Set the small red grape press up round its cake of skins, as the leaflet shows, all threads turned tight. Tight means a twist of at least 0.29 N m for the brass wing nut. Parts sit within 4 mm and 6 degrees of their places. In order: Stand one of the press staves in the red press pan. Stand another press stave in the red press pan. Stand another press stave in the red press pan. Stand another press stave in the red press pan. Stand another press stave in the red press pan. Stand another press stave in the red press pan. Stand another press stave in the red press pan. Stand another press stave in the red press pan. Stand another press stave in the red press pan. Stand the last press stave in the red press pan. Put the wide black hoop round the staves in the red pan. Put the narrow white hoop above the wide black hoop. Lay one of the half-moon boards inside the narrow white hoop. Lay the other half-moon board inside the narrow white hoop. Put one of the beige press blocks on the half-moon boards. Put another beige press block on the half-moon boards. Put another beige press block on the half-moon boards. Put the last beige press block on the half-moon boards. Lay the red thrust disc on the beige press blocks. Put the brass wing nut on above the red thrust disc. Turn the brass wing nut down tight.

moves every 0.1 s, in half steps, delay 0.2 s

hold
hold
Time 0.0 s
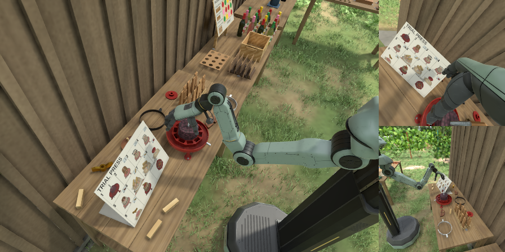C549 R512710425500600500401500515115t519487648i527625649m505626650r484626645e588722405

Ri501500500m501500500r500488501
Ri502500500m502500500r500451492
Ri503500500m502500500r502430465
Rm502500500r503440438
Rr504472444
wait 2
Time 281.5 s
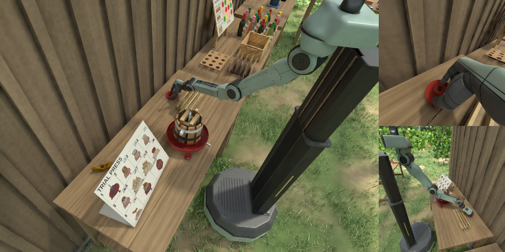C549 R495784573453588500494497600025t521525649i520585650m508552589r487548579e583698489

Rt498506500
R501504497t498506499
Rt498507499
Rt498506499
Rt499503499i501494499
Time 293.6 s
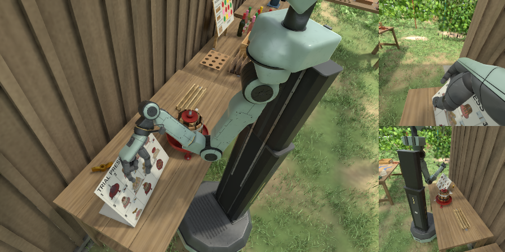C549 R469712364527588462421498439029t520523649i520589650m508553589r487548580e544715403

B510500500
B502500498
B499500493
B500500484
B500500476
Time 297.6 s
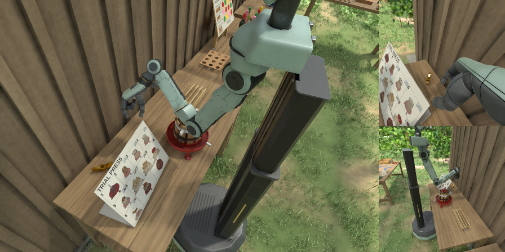C549 R450717450509594466402501478030t520522649i520590650m508553589r487548580e531711435

R465526474513468503500
R468526474513468503500
R471526475511468504500
R473526473512466505500
R473526473512466505500
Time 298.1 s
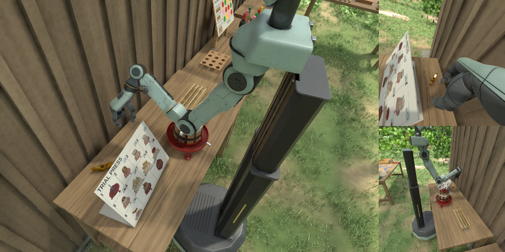C549 R440724444516597482415504448030t520522649i520590650m508553589r487548580e521708435

R474526475509468505500
R474526475511468507500
R474526475511466507500
R477528475509466508500
R477528475509466508500
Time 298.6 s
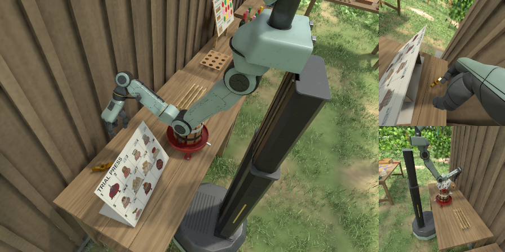C549 R432733436514599499439508421030t520522649i520590650m508553589r487548580e513704432

R477526475509468508500
R478526477508468509500
R480526475506466511500
R478526477506466511500
R478528477506466511500
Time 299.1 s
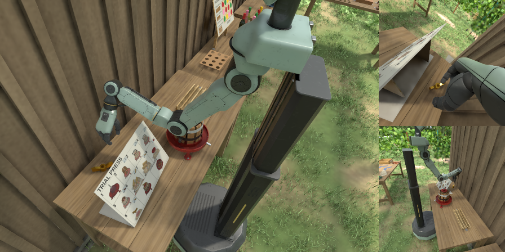C549 R426741430504599510467510406030t520522649i520590650m508553589r487548580e507702429

R480530475506466511500
R479530478506468511500
R479528478505466512500
R479530478505466512500
R479532478502466512500
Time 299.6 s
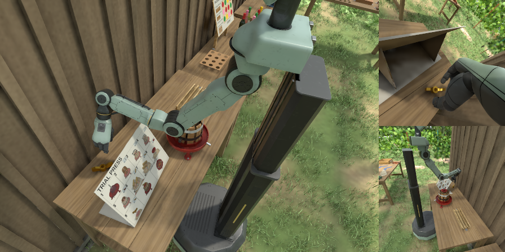C549 R420748424492599514494514401030t520522649i520590650m508553589r487548580e504700426

R479534478502466512500
R479538478502468512500
R481542480502468512500
R482548481499468511500
R483554483499472511500
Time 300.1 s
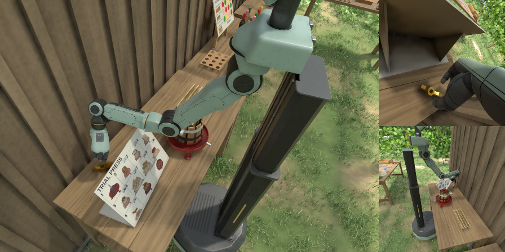C549 R413758418477597511525517405030t520522649i520590650m508553589r487548580e499697424

R488552489501482507500
R493540495500490503500
R499522498
hold
hold
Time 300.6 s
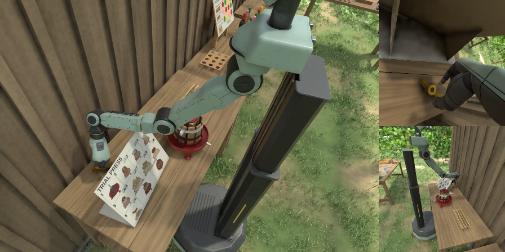C549 R409771414469595505542519411030t520522649i520590650m508553589r487548580e493693423

hold
hold
R499518498501500502500
R499534498
R499538498
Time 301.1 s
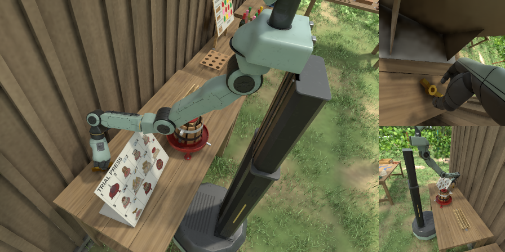C549 R409772414469595506542519411030t520522649i520590650m508553589r487548580e493693423

R499538498
R502536499
R500530500
R500518500
hold
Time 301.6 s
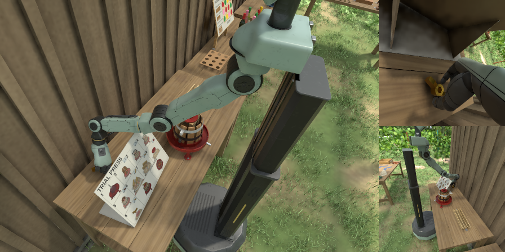C549 R409783414469595506542519411030t520522649i520590650m508553589r487548580e488689423

hold
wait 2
Rt500504500i500496500
Rt500506500i500495500
Ri500495500
Rt500505500i500495500
